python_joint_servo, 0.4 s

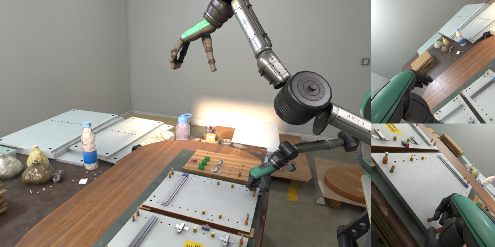R joints 14 47 -42 116 27 -56 27, 411 -129 226, 3 2 -100, 90 44 3, 5, tips 17 30 106, 19 58 101, 7 44 74, -10 40 66, -22 39 59. L joints 108 14 -49 51 52 -103 25, 594 144 769, 0 0 -100, -100 0 0, 96, tips 15 12 123, 21 -106 124, 4 -106 125, -13 -107 122, -28 -104 102. Torso joints 409. Base. Camera 247 919 884, 41 -85 -33, -90 -44 2
right.servo_j([0.242, 0.815, -0.738, 2.031, 0.467, -0.970, 0.464])
right.gripper.move(0.005)
right.move_thumb(0.017, 0.030, 0.106)
right.move_index(0.019, 0.058, 0.101)
right.move_middle(0.007, 0.044, 0.074)
right.move_ring(-0.010, 0.040, 0.066)
right.move_little(-0.022, 0.039, 0.059)
left.servo_j([1.878, 0.251, -0.860, 0.883, 0.906, -1.791, 0.434])
left.gripper.move(0.096)
left.move_thumb(0.015, 0.012, 0.123)
left.move_index(0.021, -0.106, 0.124)
left.move_middle(0.004, -0.106, 0.125)
left.move_ring(-0.013, -0.107, 0.122)
left.move_little(-0.028, -0.104, 0.102)
torso.move(0.409)
base.move(0.000, 0.000, 0.000)

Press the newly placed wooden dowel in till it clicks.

right.servo_j([0.241, 0.804, -0.753, 1.992, 0.468, -0.966, 0.452])
right.gripper.move(0.013)
right.move_index(0.014, 0.074, 0.114)
right.move_middle(0.006, 0.044, 0.074)
right.move_little(-0.021, 0.039, 0.059)
left.servo_j([1.887, 0.236, -0.865, 0.847, 0.903, -1.780, 0.422])
